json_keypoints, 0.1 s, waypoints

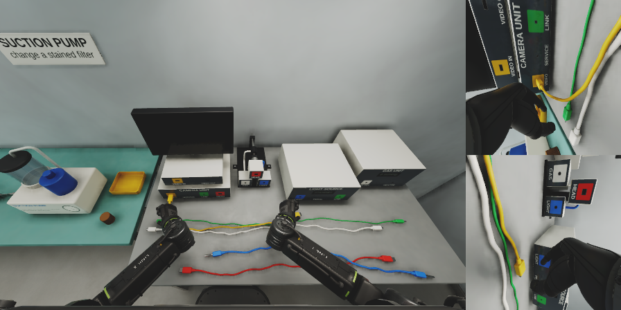R 412 -248 905, 15 -75 -64, 98 19 0, 19, tips 13 17 104, 13 62 106, 5 36 63, -8 34 56, -18 33 50. L 390 276 906, 4 76 -65, -100 5 -1, 13, tips 13 -22 105, 12 -58 106, 5 -37 62, -8 -34 55, -18 -33 50. Base. Head 0 50. Camera 129 0 1589, 64 0 -76, 0 -100 0
{"right": {"points": [394.8, -157.6, 981.6, 393.1, -251.7, 904.7, 431.4, -244.2, 904.6], "thumb": [12.6, 17.4, 104.4], "index": [12.6, 61.7, 105.6], "middle": [5.1, 36.3, 62.6], "ring": [-8.5, 33.6, 55.7], "little": [-17.6, 33.1, 49.8]}, "left": {"points": [385.3, 185.8, 984.2, 374.0, 277.2, 905.5, 406.9, 275.7, 905.9], "thumb": [12.8, -21.7, 104.7], "index": [12.5, -57.7, 105.7], "middle": [5.4, -36.7, 62.3], "ring": [-8.3, -33.9, 55.2], "little": [-18.1, -33.1, 49.8]}, "base": [0.0, 0.0, 0.000], "head": [-0.001, 0.869]}

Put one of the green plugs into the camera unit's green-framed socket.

{"right": {"points": [394.3, -156.7, 981.8, 393.1, -250.8, 904.8, 431.5, -242.9, 904.6], "thumb": [12.8, 18.1, 104.4], "index": [12.5, 61.1, 105.6], "middle": [5.0, 35.8, 62.3], "ring": [-8.6, 34.3, 55.4], "little": [-18.1, 33.1, 49.8]}, "left": {"points": [393.9, 194.1, 943.4, 377.2, 285.6, 865.8, 410.3, 285.7, 865.9], "thumb": [13.3, -22.2, 104.7], "index": [12.4, -57.6, 105.7], "middle": [5.4, -36.8, 62.0], "ring": [-8.3, -33.8, 54.9], "little": [-18.0, -33.2, 49.4]}, "base": [-0.1, 0.5, 0.000], "head": [0.013, 0.880]}
